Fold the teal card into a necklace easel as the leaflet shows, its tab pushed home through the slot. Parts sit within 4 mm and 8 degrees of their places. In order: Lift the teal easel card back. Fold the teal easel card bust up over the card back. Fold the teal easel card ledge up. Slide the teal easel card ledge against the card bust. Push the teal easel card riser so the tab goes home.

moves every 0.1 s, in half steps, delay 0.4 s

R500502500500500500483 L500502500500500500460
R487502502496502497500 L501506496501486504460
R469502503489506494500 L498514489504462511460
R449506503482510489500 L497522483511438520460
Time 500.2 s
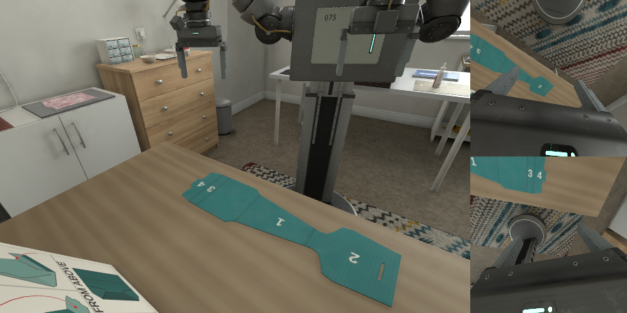C531 R477540428500600500403500524110e465448486 L574533389500600500597500476110e630438418

R432512505476512484500 L494528479516420525470
R428524506473512481500 L494528477522410528500
R432534507473510481500 L494528477528410529500
R439546504473508481500 L494526479533410530500e586554436
R448558497473508481500 L494526479537412531500e585560443
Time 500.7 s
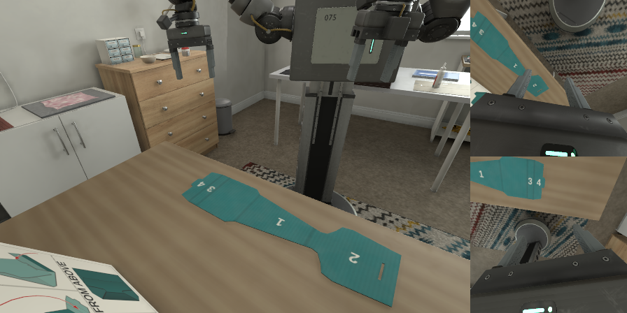C531 R469540429506599490405509529093e460453494 L573536386489599504599511510059e636441411

R462568487473504481500 L494524479541414531500e584568447
R476570476471500479500 L493522481548418530500e583574453
R495566457471496481500 L493520481552420531500
R516556442474490483500 L495520481555422532500
R533544439480488486500 L497518479560426530500
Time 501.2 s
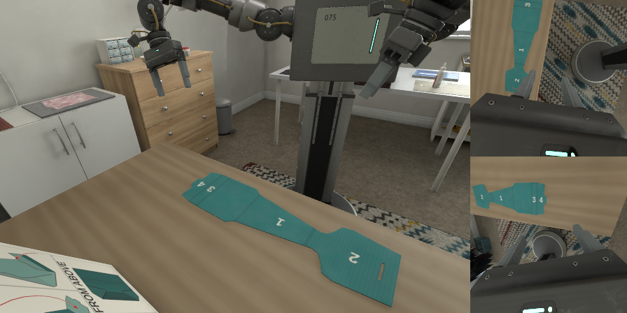C531 R452551429523591465411534531093e445481515 L571542380457590509554517582051e657455392

R543538436482486489500 L497520479563430533500
R547534437485486493500 L495518481565434533500e559586486
R551532438487486496500 L495516481567436534500
R555528440488484498500 L495516481571440534500
R559526441488482500500 L499518482575442537500
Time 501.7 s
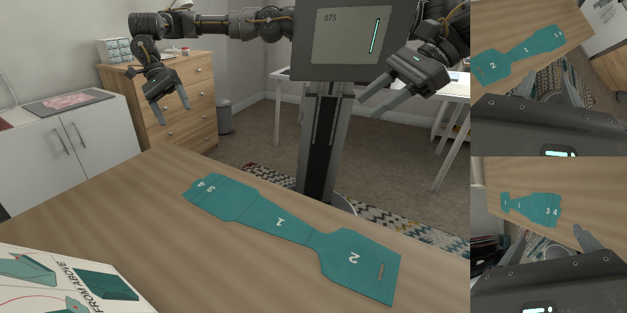C531 R455566416540576448417554514093e439510515 L569547375428568508486474595051e677478381

R558522443490484500500 L499516480575446537500
R560524445492484501500 L499516480575450537500e528582505
R560524445491484503500 L499516482576452539500e519586509
R560524445489482504500 L499516482580456544500e516590513
R562522448489482504500e514514442 L501518482580460544500e509588516
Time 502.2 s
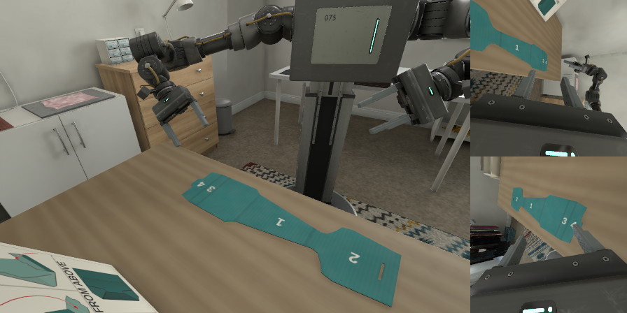C531 R469573399550568446418557495093e440536499 L568551370408540496462417540051e691504379

R563524450491482507500e514512440 L503520482579462546500e501588516
R563522450490482509500e521516437 L503518482579464548500e497586518
R563524450490480509500 L501520482581468550500e490584521
R563524452490480509500 L503520482578472552500e484580522
R565524452490480510500 L503522480578472554500
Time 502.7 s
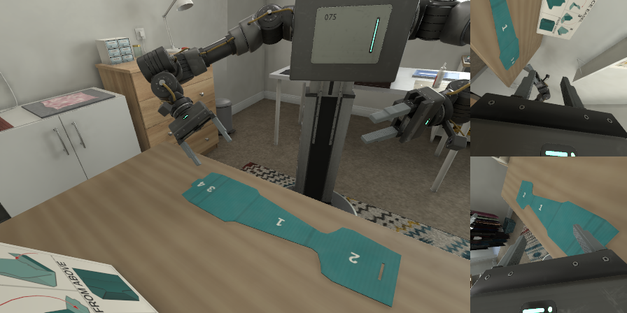C531 R486579385557565449419553477093e445546482 L568555364404514476496408461051e696528381

R565524454488480512500 L505522483578474556500
R565524454487478514500 L505522483577478558500
R563524454487478516500 L505522485575480559500e469568529
R565526454487476518500 L505524483574480563500e464564530
R563528454486476520500 L505526483572482565500e464562532
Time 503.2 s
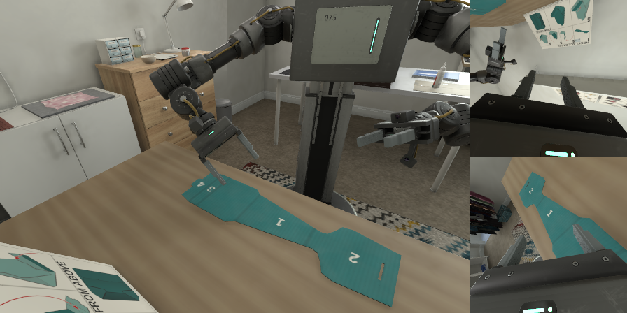C531 R501585373560565454420544459093e453551464 L569559360411497455542459419051e693551387

R561526454486476522500 L505528485572484565500e464560534
R561528452483474526500 L504526487572484567500e461558536
R559530451483472528500 L506526487569484569500e459552536
R548526459486476524500 L504524490555486558500e466540531
R531518471489484518500 L503518492536490541500
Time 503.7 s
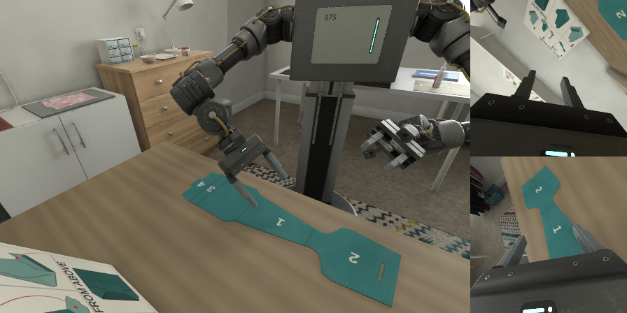C531 R520592359559570460427524435093e464553447 L570566355427490433552555435051e685570396

R517510485492492511500 L501510496520494524500
L500504500
hold
hold
hold
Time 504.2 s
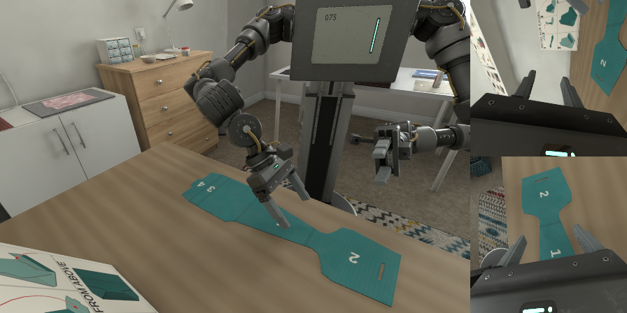C531 R532597349553576462439502420093e476550432 L572571352439493421520595476051e676583405

hold
hold
R500504500
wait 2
R500504500500500500490
R498516502
R498528502
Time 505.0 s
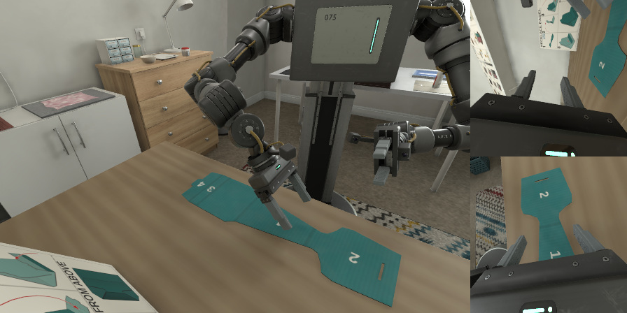C531 R533598348552577461440500420093e476550432 L572571352440493420516597480051e676584406

R498538502500502500500
R498540502
R498536502
R500530500
R500524500
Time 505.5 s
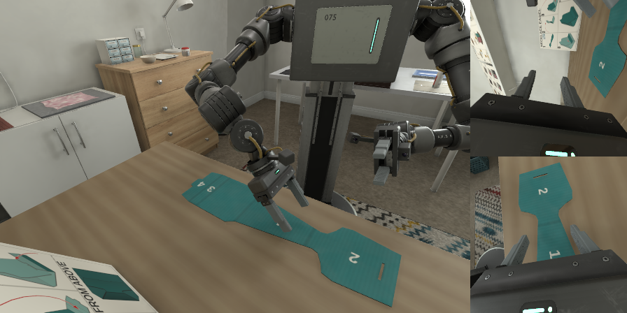C531 R532602349552577461440500420083e477552432 L572571352440493420516597480051e676584406

R500518500
R500510500
hold
hold
R500508500502500500496
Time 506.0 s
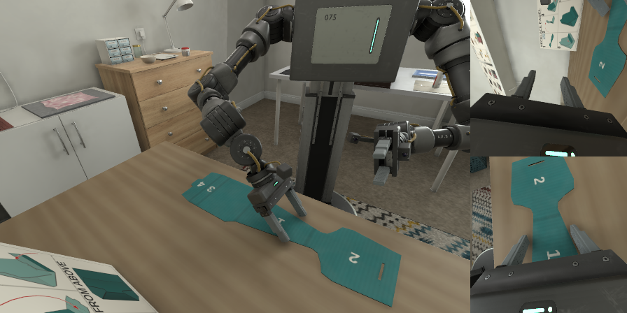C531 R532610349551577461440500420083e478556434 L572571352440493420516597480051e676584406

hold
hold
R502508500500500500496
hold
R502508500502500500496
hold
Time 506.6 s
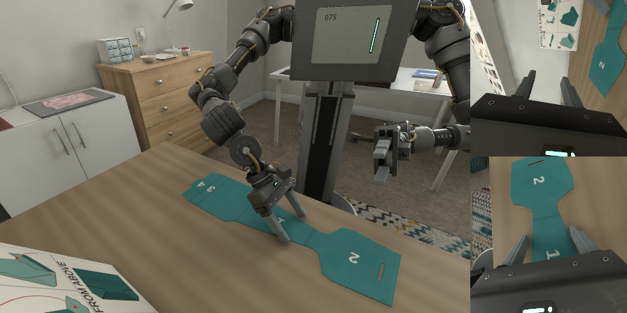C531 R532610349551576461439500420080e478556434 L572571352440493420516597480051e676584406

R502508500500500502496
R502508500500500500500
hold
hold
hold
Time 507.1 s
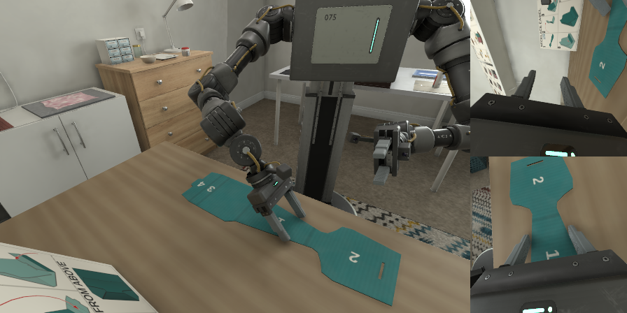C531 R532610349551577461439500420075e478556434 L572571352440493420516597480051e676584406

R502494490502502502500 L497508491
R503478480503506505500 L495516481
R503462470503512505500 L494524466
R501458468505514505500 L491530458
R497454467503516505500 L487534455e489486482
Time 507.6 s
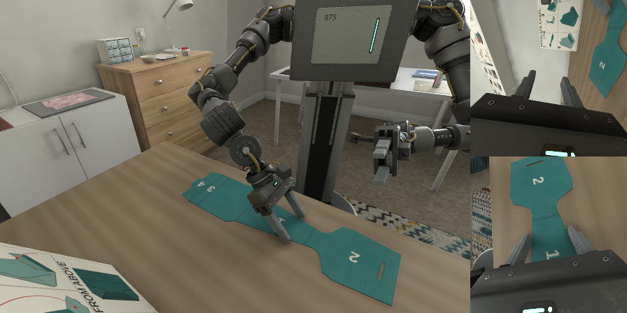C531 R532610349551577461439500421075e478556434 L572571352440493420516597480051e676584406

R496454467502516502500 L486532453
R493454468500518500500 L482528450
R495452473498518500500 L478526450
R495460479496514497500 L476518451
R494472485496510497500 L472510451
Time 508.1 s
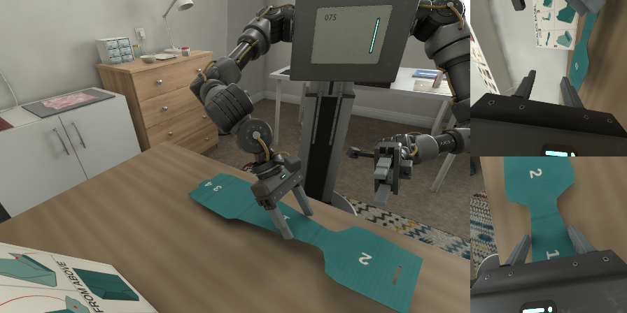C531 R532599341543580458430500428075e481549427 L569578342440493420516597479051e673582404

R497486493496506497500 L467504454e464480476
R498496498 L467500456e462478475
L472498463
L478498474
L490500488
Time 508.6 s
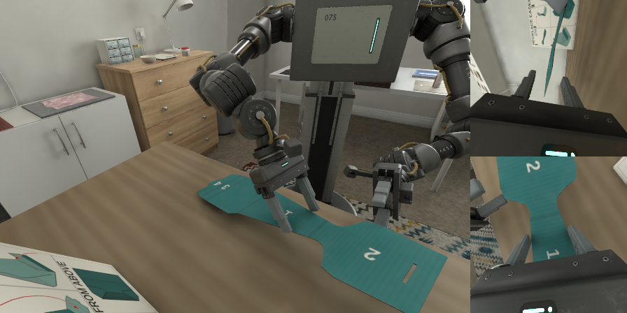C531 R531588335539578451422500438075e482545425 L562582328440493420516597479051e665580400

hold
hold
hold
hold
hold
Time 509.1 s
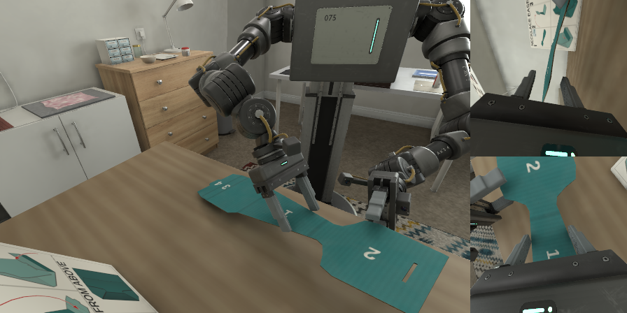C531 R530588335539578450421500438075e482545425 L556582321440493420516597480051e657577397

L500504500
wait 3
L502502500502500502460
L504500503503500505460
L504502503504498503460
L502502502502498500465
hold
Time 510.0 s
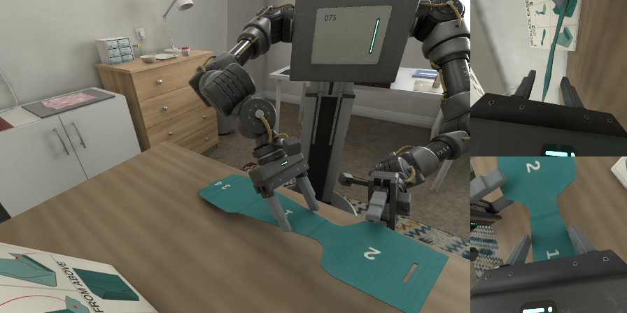C531 R530588335539578450421500438075e482545425 L557582321440493420516597480051e657577397

hold
hold
R500502500500500500514
hold
hold
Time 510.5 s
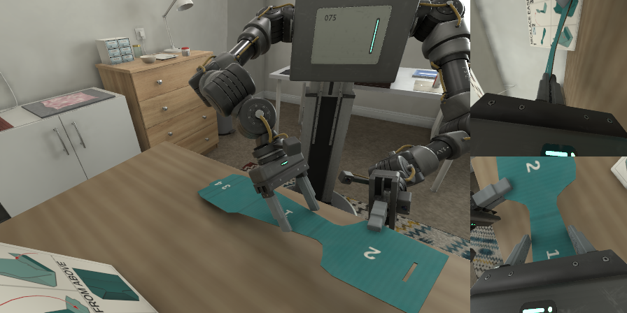C531 R530588335539578450421500438075e482545425 L557582321441494420515597482002e657578397

hold
hold
hold
R497502504
R482494521
R464486545498500500500
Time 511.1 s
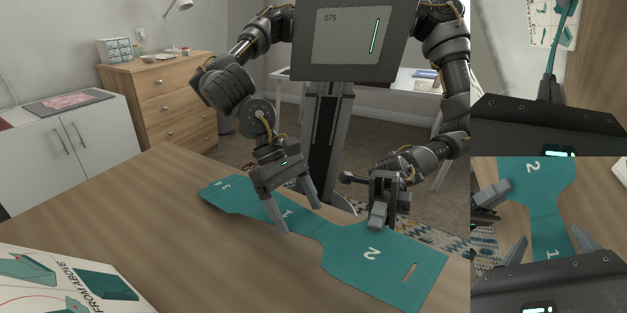C531 R530588335539578450421500438089e482545425 L557582321441494420515597482001e657578397

R444486568496500497500
R433494584497498495500
R428506589497498495500e419508592
R428520591
R428532589496498497500
R433538586496498497500
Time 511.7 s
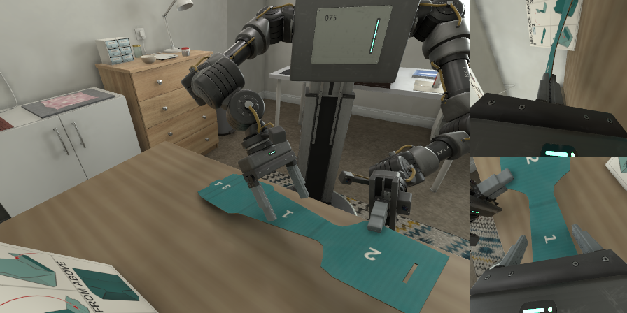C531 R525586341539577450421499438089e473547433 L557582321441494420515597482001e657578397

R431540586497500495500
R433540586497500495500
R433542586496498497500
R435540582496498497500
R446534568
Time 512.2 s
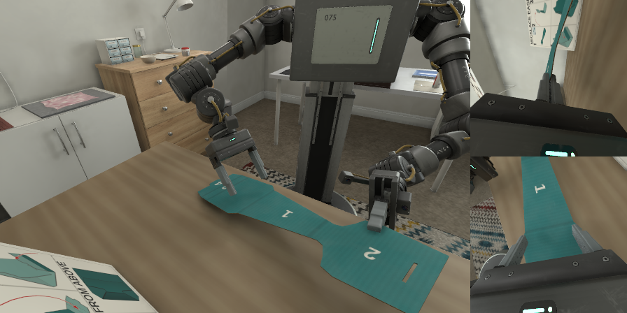C531 R504591367541574447422499438089e455551460 L557582321441494420515597482001e657578397

R461524548498500498500
R480514525 L500504498
hold
R500504500
hold
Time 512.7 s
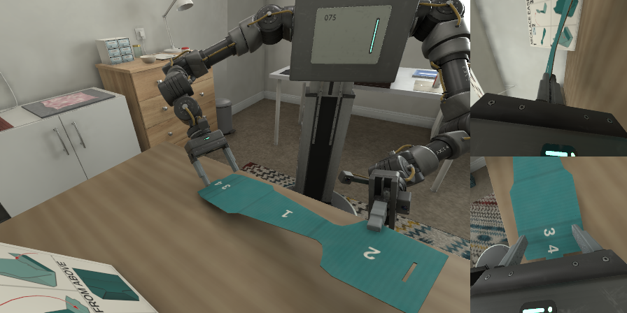C531 R487601389544572445422500437089e445549487 L557582322441494420515597482001e657578397

hold
hold
R502512498500498500460
R503524496498498500460
R503528496500500500463
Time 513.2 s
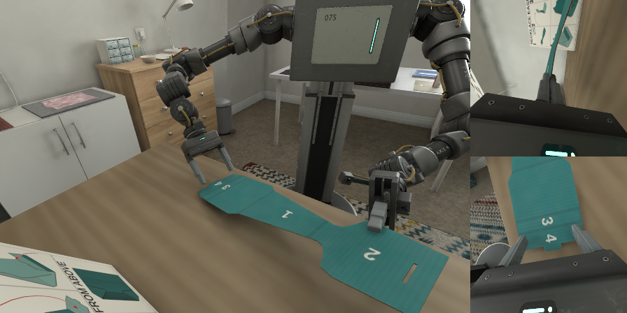C531 R484602392544571445422500437089e444548491 L557582321441494420515597482001e657578397

R500526500 L500500500498500500500
R500522500500500500500 L497490504493500495500
R500520500 L492478509484500487500
L485460518473500477500
R500508502 L479446527465502470500
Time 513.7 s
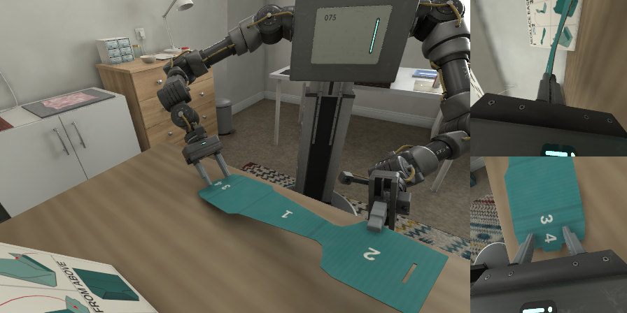C531 R485607391545571445423500437048e445550490 L557582321441494420515597482001e657578397

L470440535459502467500e496468473
L462440544459502467500e488466474
L454438553459502467500e482468477
L449442560461502467500e475470480
L444448568461502467500e467472482
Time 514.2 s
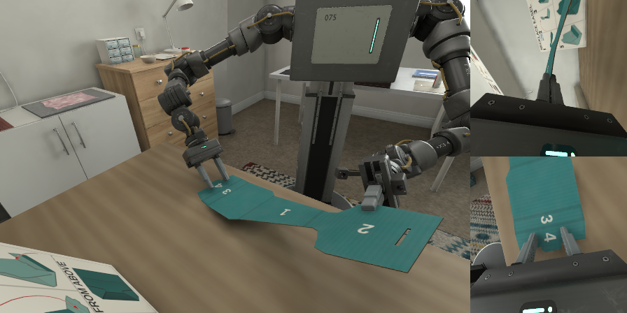C531 R485609391545570445423500437047e446551490 L554572326439487422532586461001e657575395

L439454573459502467500e460472485
L436462578459502467500e453474488
L434468580461502467500e450476494
L431476584459502467500e443478498
L431484586459502467500e441478502
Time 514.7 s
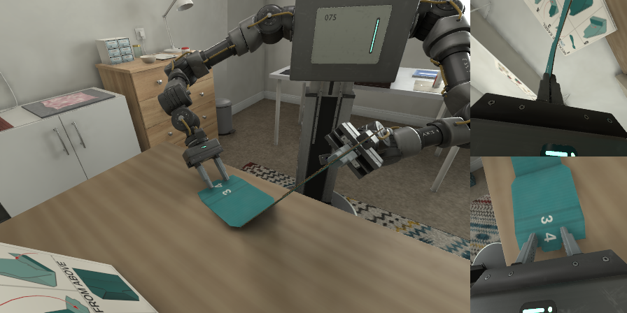C531 R485609391545570445422500437047e446551490 L541556342434478429554552434001e650568390

L433494582459502467500e444480505
L441502573459502467500e451480504
L451508559459500467500e462474498
L462512546459500467500
L472514536459502467500
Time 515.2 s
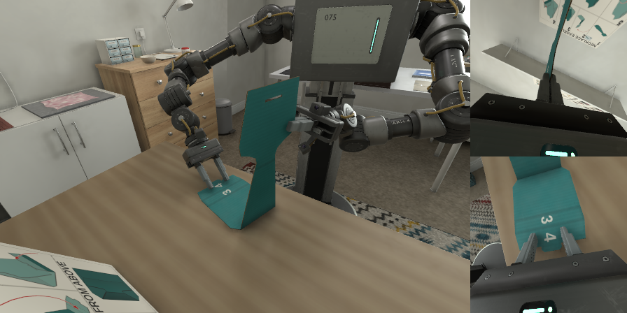C531 R485609391545570445422500437047e446551490 L523548364426474438563506422001e636563390

L477518529461502467500
L480518525459502467500
L482522521459500467500e491462484
L485524518459500467500e491458484
L487528516461502467500e494460485
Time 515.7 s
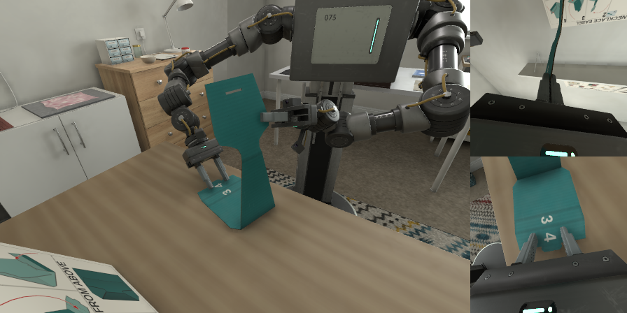C531 R485609391545570445423500437047e446551490 L512551377418476448557457430001e626558390

L490530512459502467500e494462485
L492532511459500467500e494462487
L492534509459500467500e492462488
L495536507461502467500
L497536504461502467500
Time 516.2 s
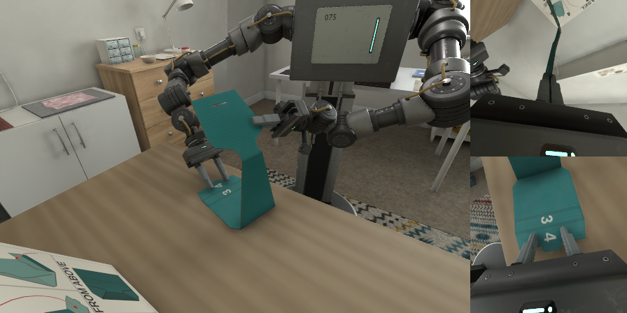C531 R485609391545570445422500437047e446551490 L508556383412484455538420454001e623550388

L497536504461500467500e505482493
L500538502459500467500e503486494
L502538498459500467500e503486494
L503538496459502467500e503490494
L505538495461502467500e501484494
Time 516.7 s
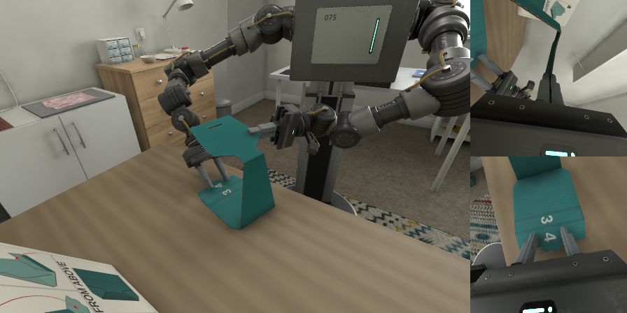C531 R485609391545570445422500437047e446551490 L506565384409496459509401489001e621542385

L508536491461500467500e503486494
L508534491459500465500e503488494
L508534489459500465500e507496495
L508534491461500467500e498490498
L510532490461500467500e494484497
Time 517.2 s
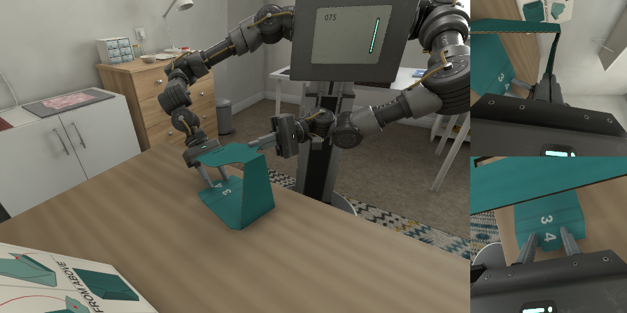C531 R485609391545571445423500437047e446551490 L507575384410508458479406526001e621541385

L508528489459502467500e496488497
L510526488459502467500e496486497
L510524488461500467500e494488499
L508518491470500475500e498496500
L505512495479500482500e498496500
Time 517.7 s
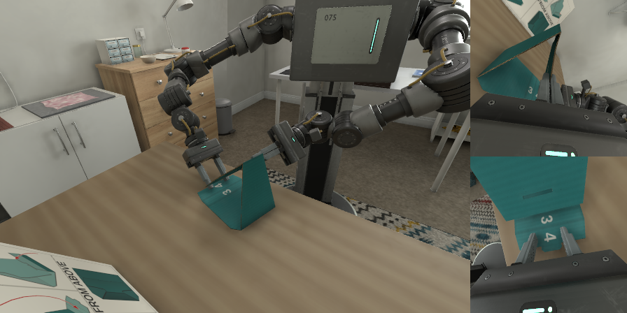C531 R485609391545570445423500437047e446551490 L509583381414519453453433558001e620540385

L503508494490500490500
L502506498495500495500
hold
L500504500
hold
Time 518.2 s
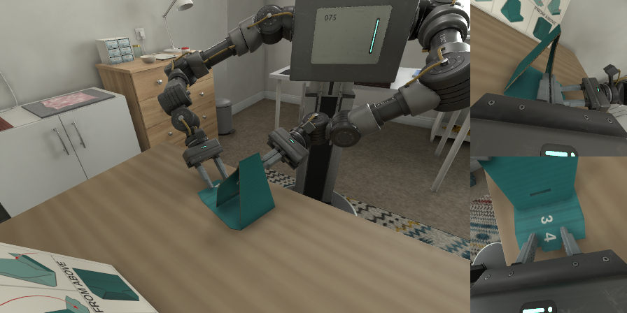C531 R485609391545570445423500437047e446551490 L511587378419524446441464573001e619539385

hold
L505506497497500495500
L507508495493500491500
R500502502509500508500 L507510497495502493500
R497500506518500513500 L502512500
R492494509529500523500 L502512500500500498500
R490492509536500528500
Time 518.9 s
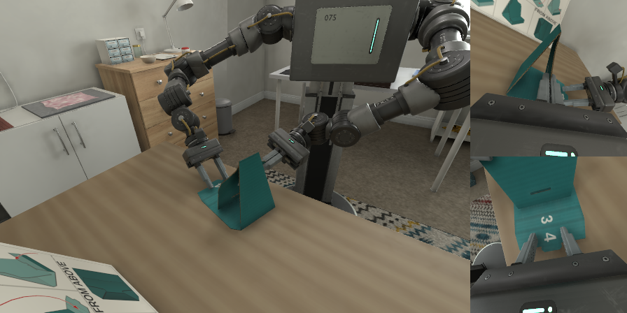C531 R485609391545570445423500437047e446551490 L512587378420525445440469574001e619538385

R490496510539500531500e509470410
R490502512539498533500e513458403
R488506510537498533500e516450403
R488508510537500531500e519434402
R490510510536500528500e522422404
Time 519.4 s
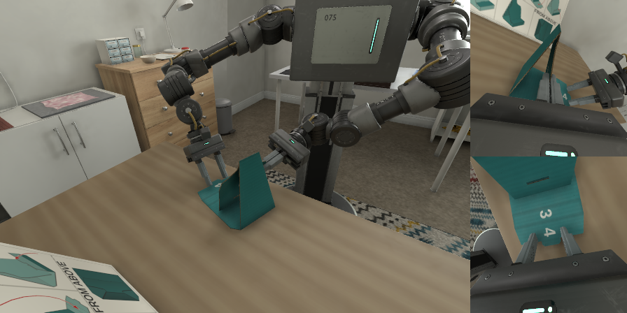C531 R483608394531588463422501437047e446548480 L512587378420524445440471575001e618538385

R488510508530500525500e524422417
R491514505520500516500e519446446
R496518501e510478475
R498516502502500502500e503494492
hold
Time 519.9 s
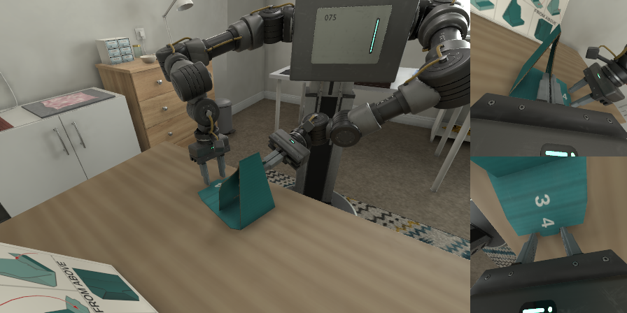C531 R481609397505600494423500436047e451535456 L512587378420524445440471575001e618537385

hold
hold
R500506500500500500493
hold
hold
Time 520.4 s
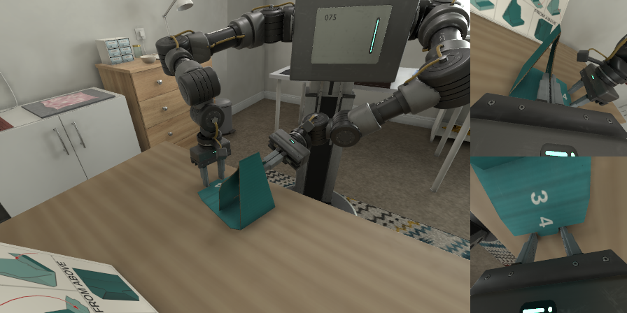C531 R480611398500600500423500436047e453528449 L512587378420524445440471575001e618537385

R498506498500500498493
hold
R498506498500500500500
R498502498
R500490498500500500493e496476501
R501478496500500500504e497462495
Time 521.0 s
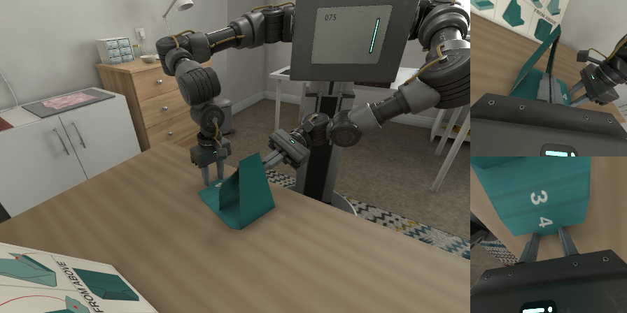C531 R480611398500600500423500437039e453528449 L512587378420524445440471575001e618537385

R503468492e499456492
R508464489e501454492
R511462486e504452490
R515466482e509452483
R518470479e512454480
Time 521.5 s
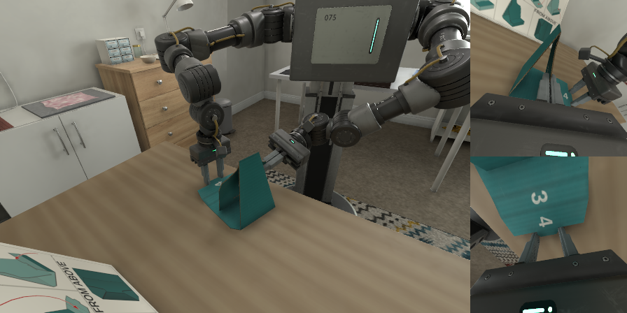C531 R480609398500600500423500437039e453525448 L512587378420524445440471575001e618537385

R520472475e514454478
R523476473e518458477
R523480471e525460472
R525486470e527464470
R526490468e527464472
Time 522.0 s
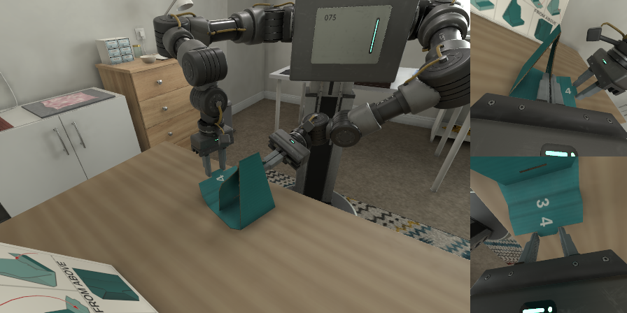C531 R483599394500600500423500437040e455514444 L512587378420524445440471575001e618537385

R526496468e529468472
R520498475e521474481
R508502491e507484495
R495506505e492492509
R492508511
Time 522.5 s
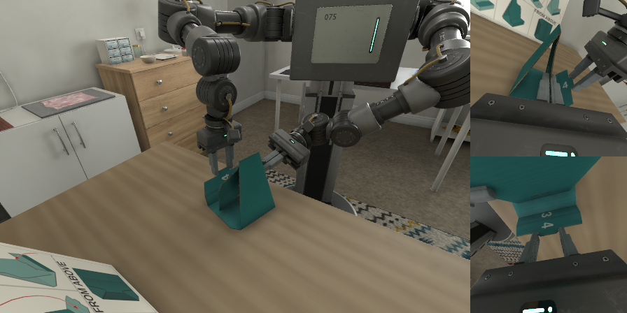C531 R489593387500600500423500437040e462504436 L512587378420524445440471575001e618537385

R495510507
R497514504
R500518502
R502522498
R505526493
